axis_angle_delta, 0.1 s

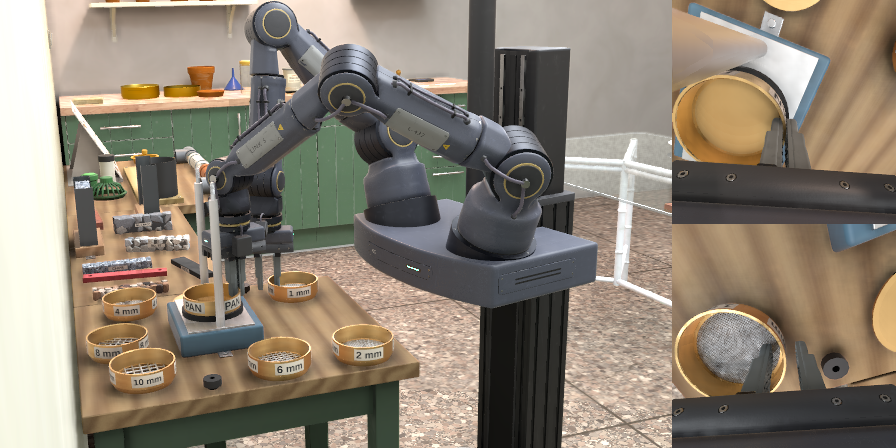R 339 -240 29, 0 0 -100, 89 -45 0, 24. L 468 -111 77, 0 0 -100, -100 -5 0, 3. Base. Camera 1042 1254 589, -49 -84 -25, -86 51 -2

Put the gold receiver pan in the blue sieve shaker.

right position: 0.0 -0.1 0.0; gripper: 0.0
left position: 0.0 0.0 -0.2; rotation: 0.03 0.98 -0.20 0.1; gripper: 2.4
base: 0.0 0.0 0.0
